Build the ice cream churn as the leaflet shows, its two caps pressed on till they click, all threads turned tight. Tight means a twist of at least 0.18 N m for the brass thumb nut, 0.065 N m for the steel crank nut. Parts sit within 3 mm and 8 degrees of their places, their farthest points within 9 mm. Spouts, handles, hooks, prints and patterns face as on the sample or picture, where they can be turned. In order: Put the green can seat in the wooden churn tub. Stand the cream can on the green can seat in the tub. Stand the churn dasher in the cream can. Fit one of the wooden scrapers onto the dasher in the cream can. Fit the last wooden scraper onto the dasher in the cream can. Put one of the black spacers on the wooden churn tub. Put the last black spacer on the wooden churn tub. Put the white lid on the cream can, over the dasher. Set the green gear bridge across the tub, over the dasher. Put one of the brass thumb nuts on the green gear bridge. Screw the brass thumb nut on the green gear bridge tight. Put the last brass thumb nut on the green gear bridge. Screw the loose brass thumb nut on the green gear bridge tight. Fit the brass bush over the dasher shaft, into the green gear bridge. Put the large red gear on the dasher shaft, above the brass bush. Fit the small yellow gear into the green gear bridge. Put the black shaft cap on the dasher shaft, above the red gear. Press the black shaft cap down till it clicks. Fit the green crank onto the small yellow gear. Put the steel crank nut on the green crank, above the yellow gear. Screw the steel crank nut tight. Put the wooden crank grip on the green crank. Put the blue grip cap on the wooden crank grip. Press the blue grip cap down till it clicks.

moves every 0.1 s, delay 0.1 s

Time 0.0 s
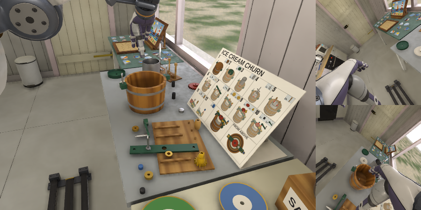C532 R482557433500600500471500596096t515488623i521606624m504606625r487607622l472604602e502451354 L377547472500600500529500404096t515512623i521394624m504394625r487393622l472396602e314491402

hold
B501500498
B503500494
B505500487
B508500480
B512500473
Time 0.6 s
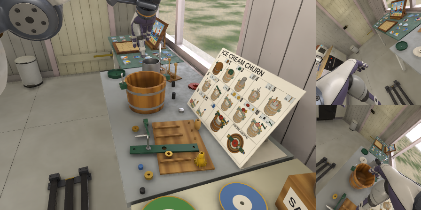C532 R484557432500600500473500596096t515488623i521606624m504606625r487607622l472604602e503451352 L380547474500600500527500404096t515512623i521394624m504394625r487393622l472396602e316491407

B515501466
B518502460
B521502454
B525503449
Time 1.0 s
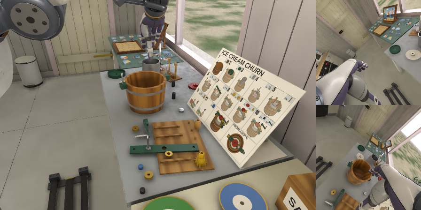C532 R493557429500600500483500599096t515488623i521606624m504606625r487607622l472604602e503451346 L394547481500600500517500401096t515512623i521394624m504394625r487393622l472396602e324491421

B528504443
B531506438
B535508432
B538511428
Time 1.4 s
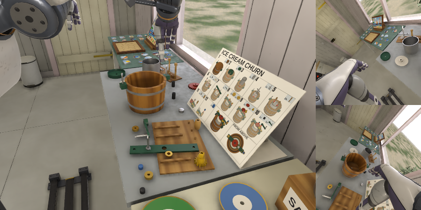C532 R504557422500600500500500600096t515488623i521606624m504606625r487607622l472604602e500451339 L415547490500600500500500400096t515512623i521394624m504394625r487393622l472396602e337491444

B540514424
B542517421
B544520417
B545524416
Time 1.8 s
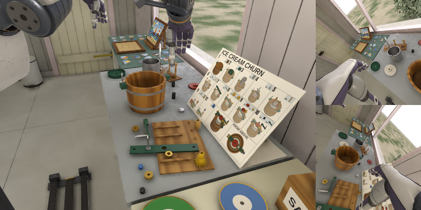C532 R513557413500600500519500598096t515488623i521606624m504606625r487607622l472604602e494451333 L438547496500600500481500402096t515512623i521394624m504394625r487393622l472396602e350491463

B545528413
B545532412
B543535411
B541538410
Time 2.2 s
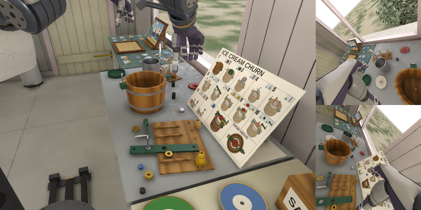C532 R517557398500600500545500589096t515488623i521606624m504606625r487607622l472604602e473451326 L468547499500600500455500411096t515512623i521394624m504394625r487393622l472396602e377491494

B539541410
B536543411
B533545411
B529545412
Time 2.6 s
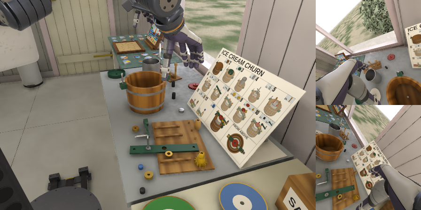C532 R510557384500600500566500575096t515488623i521606624m504606625r487607622l472604602e449451325 L488547494500600500434500425096t515512623i521394624m504394625r487393622l472396602e398491512

B525545414
B521544418
B518543421
B514541424
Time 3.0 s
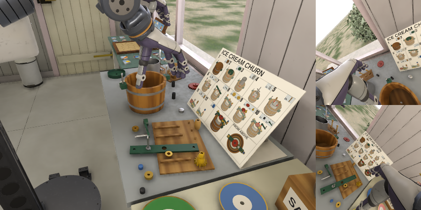C532 R495557370500600500582500557096t515488623i521606624m504606625r487607622l472604602e422451327 L501547482500600500418500443096t515512623i521394624m504394625r487393622l472396602e417491521

B510538429
B508535433
B505532438
B503529443
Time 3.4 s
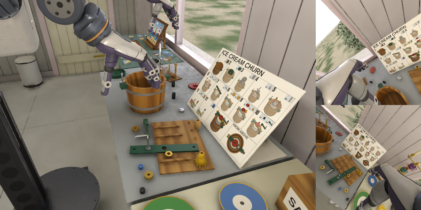C532 R480556361500600500591500541096t515488623i521606624m504606625r487607622l472604602e404451331 L505547470500600500409500459096t515512623i521394624m504394625r487393622l472396602e428491523

B502525449
B501521455
B500518460
B500515467
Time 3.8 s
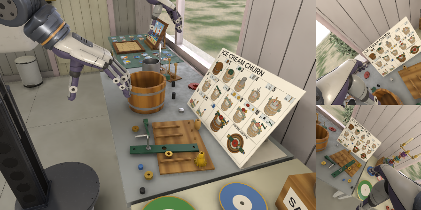C532 R464557354500600500596500527096t515488623i521606624m504606625r487607622l472604602e384451335 L506547458500600500404500473096t515512623i521394624m504394625r487393622l472396602e437491522

B499512473
B499509480
B499506487
hold
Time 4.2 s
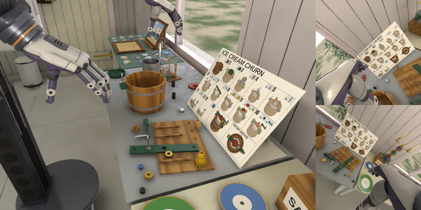C532 R454557350500600500598500519096t515488623i521606624m504606625r487607622l472604602e373451339 L504547450500600500402500482096t515512623i521394624m504394625r487393622l472396602e442491520

hold
hold
hold
hold
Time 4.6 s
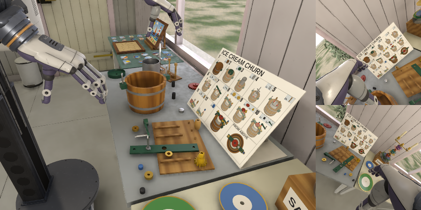C532 R454557350500600500598500518096t515488623i521606624m504606625r487607622l472604602e373451339 L504547450500600500402500482096t515512623i521394624m504394625r487393622l472396602e442491520

hold
R500501500 L500501500
R500506500e500506500 L500506500e500506500
R500513500e500513500 L500513500e500513500
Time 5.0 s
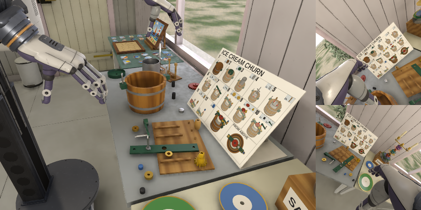C532 R454557350500600500598500518096t515488623i521606624m504606625r487607622l472604602e373451339 L504547450500600500402500482096t515512623i521394624m504394625r487393622l472396602e442491520

R500521500e500520500 L500521500e500520500
R500527500e503524499 L500527500e500525500
R500530500e505525499 L500530500e501527500
R500527500e503525499 L500527500e500526500
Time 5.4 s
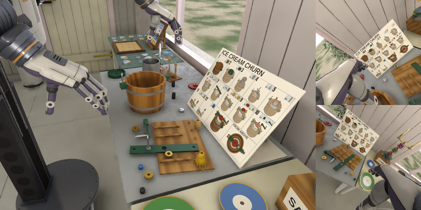C532 R454567350500600500598500518096t515488623i521606624m504606625r487607622l472604602e374460338 L504557450500600500402500482096t515512623i521394624m504394625r487393622l472396602e442501520

R500524500e501524500 L500524500e500524500
R500522500e499524500 L500522500e500523500
R500524500e501523500 L500523500e500523500
R500523500e500523500 L500522500e500523500
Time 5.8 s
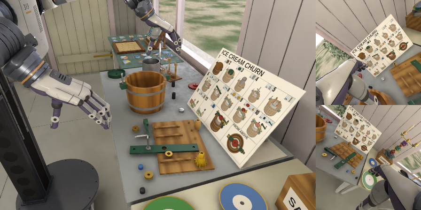C532 R454575350500600500598500518096t515488623i521606624m504606625r487607622l472604602e374466338 L504565450500600500402500482096t515512623i521394624m504394625r487393622l472396602e442508520

R500523500e500523500 L500523500e500523500
R500521500e499523501 L500522500e500522500
R500521500e499523501 L500522500e500522500
R500518501e495523501 L500518500e499521500
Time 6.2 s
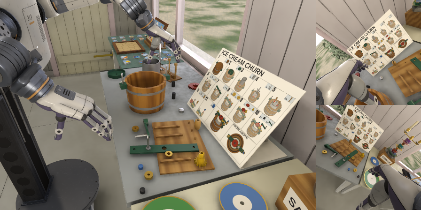C532 R454584350500600500598500518096t515488623i521606624m504606625r487607622l472604602e374477338 L504575450500600500402500482096t515512623i521394624m504394625r487393622l472396602e442518520

R500512500e494517501 L500512500e499515500
L500504500
hold
hold
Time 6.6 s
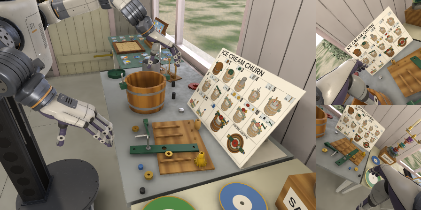C532 R454587350500600500598500518096t515488623i521606624m504606625r487607622l472604602e372482339 L504577450500600500402500482096t515512623i521394624m504394625r487393622l472396602e442522520

hold
hold
L500492500
L500483500
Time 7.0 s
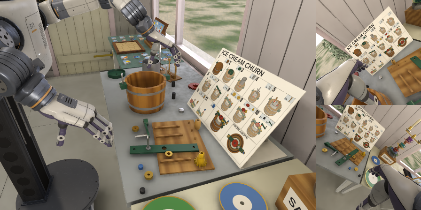C532 R454587350500600500598500518096t515488623i521606624m504606625r487607622l472604602e372482339 L504577450500600500402500482096t515512623i521394624m504394625r487393622l472396602e442522520

L500478500
L500481500
L500488499
hold
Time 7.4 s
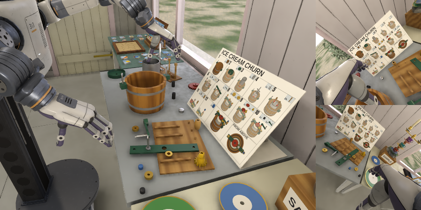C532 R454587350500600500598500518096t515488623i521606624m504606625r487607622l472604602e373482339 L504570450500600500402500482096t515512623i521394624m504394625r487393622l472396602e441518520

L500500500
hold
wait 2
L499502498498500501500
L496506496494499503500
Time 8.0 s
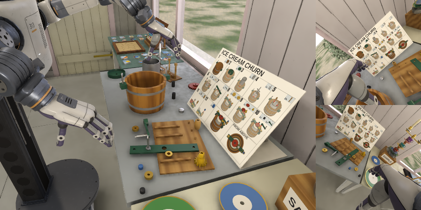C532 R454587350500600500598500518096t515488623i521606624m504606625r487607622l472604602e373482339 L504570449500600499402500482096t515512623i521394624m504394625r487393622l472396602e441518520

L492510492489499506500
L489512489484498509500e500510513
L485512486479497511500e500512516
L481512483474496514500e499515521
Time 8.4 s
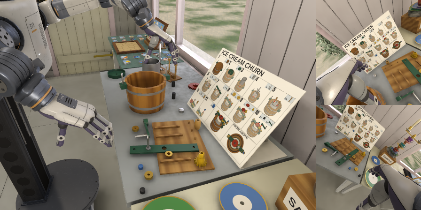C532 R454587350500600500598500518096t515488623i521606624m504606625r487607622l472604602e372482339 L501573446492598484402489481096t515512623i521394624m504394625r487393622l472396602e441521522

L478510480469494517500e499522525
L476505479464492520500e498524527
L475498480461489523500e496529530
L475488481458486526500e493532533
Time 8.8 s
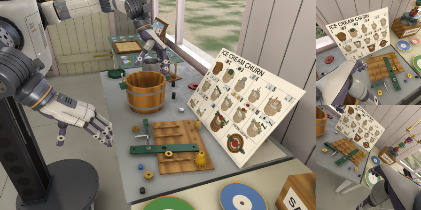C532 R454587350500600500598500518096t515488623i521606624m504606625r487607622l472604602e373482339 L490575436472575440412455485096t515512623i521394624m504394625r487393622l472396602e440531534

L477478485455483529500e490535535
L483468493453481532500e487534537
L490459503451478536500e482537538
L500451515449476540500e479536537
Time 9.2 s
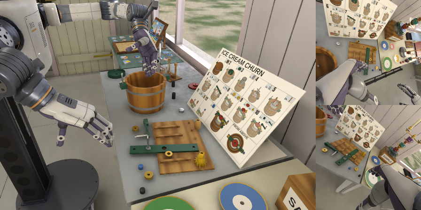C532 R454588350500600500598500518096t515488623i521606624m504606625r487607622l472604602e373482339 L483562431473515405440420505096t515512623i521394624m504394625r487393622l472396602e436543547

L509445528447474544500e475536537
L519444543446473546500e471534537
L527447558445472548500e468531536
L532453573445472549500
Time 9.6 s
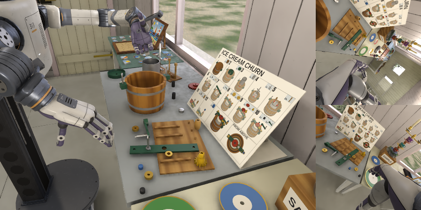C532 R454587350500600500598500518096t515488623i521606624m504606625r487607622l472604602e372482339 L491538445520446418482416551096t515512623i521394624m504394625r487393622l472396602e426555561

L534464584445473550500
L532476590445474549500
L528490592444475549500
L520502590445477547500
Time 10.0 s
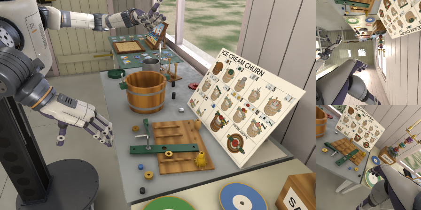C532 R454587350500600500598500518096t515488623i521606624m504606625r487607622l472604602e372482339 L506528480579442480498465594096t515512623i521394624m504394625r487393622l472396602e413562572

R500500500 L512514586445478546500
L502522577448479543500e472509516
L492529566450480541500
L483533555452480539500
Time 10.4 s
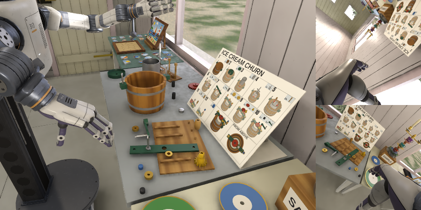C532 R454587350500600500598500518096t515488623i521606624m504606625r487607622l472604602e372482339 L509537512596500527473525593096t515512623i521394624m504394625r487393622l472396602e402565579

L475534544454480538500
L468534535457480536500
L462531525461481534500
L458529518465482531500
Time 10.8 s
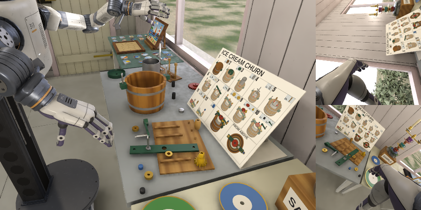C532 R454587350500600500598500518096t515488623i521606624m504606625r487607622l472604602e372482339 L497553527573561531435548559096t515512623i521394624m504394625r487393622l472396602e394565583

L456525513469482529500
L455523509474482528500
L455520506478484526500e490499504
L456517504482485524500
